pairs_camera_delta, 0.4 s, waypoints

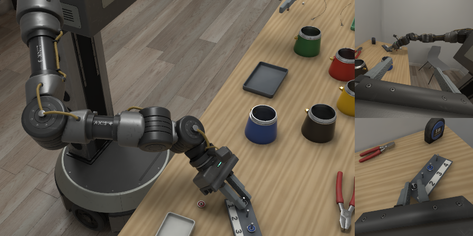R 153 192 1012, 66 74 13, -53 58 -61, 18. L 250 -338 1246, -60 66 -44, -79 -44 42, 110. Camera 860, -2 -73 -68

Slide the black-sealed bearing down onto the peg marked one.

R: position x=-1 y=+1 z=+1 rotation rx=-0.1 ry=+0.0 rz=+0.0 grip=+15 | L: position x=+0 y=+0 z=+0
